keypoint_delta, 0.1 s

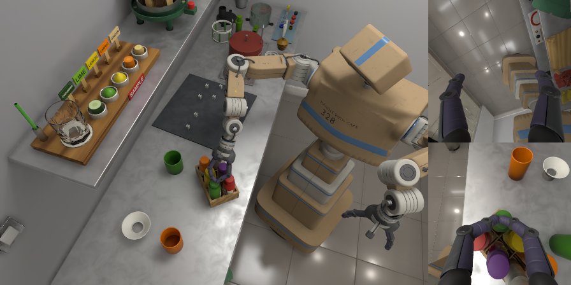R -4 1097 564, -26 77 -58, -92 -2 40, 0, tips 0 -8 143, 0 6 143. L 472 963 314, 0 100 0, -73 0 69, 126, tips 0 75 146, 0 -74 147. Base. Camera 1260, -1 83 56, 100 1 0

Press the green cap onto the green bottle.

R497491500510502496489501506t500492504i500507504 L498499501501500500501500500 B500500500
